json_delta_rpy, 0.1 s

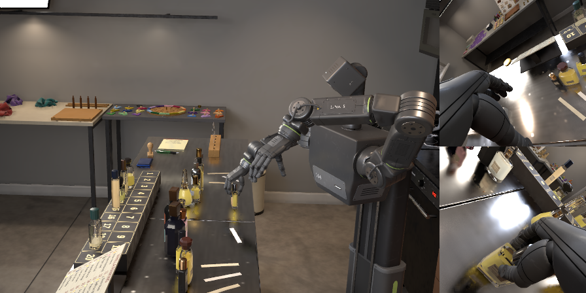R 254 -474 992, 0 0 -100, 99 -12 0, 15, tips 14 26 104, 17 54 106, 3 53 105, -10 51 102, -23 51 92. L 447 170 1307, 0 0 -100, -100 0 0, 81, tips 13 10 103, 18 -89 104, 3 -89 105, -11 -90 102, -24 -88 86. Base. Camera 1131 1458 1810, -37 -89 -28, -93 38 2

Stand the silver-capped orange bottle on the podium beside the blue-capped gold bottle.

{"right": {"position": {"x": 1.3, "y": 0.2, "z": 6.3}, "grip": 0.01, "thumb": {"thumb_x": -0.6, "thumb_y": -0.5, "thumb_z": 1.6}, "middle": {"middle_x": 0.1, "middle_y": -0.9, "middle_z": 1.0}, "little": {"little_x": -0.1, "little_y": -1.3, "little_z": 0.0}}, "left": {"position": {"x": 0.0, "y": -0.3, "z": 0.0}}}
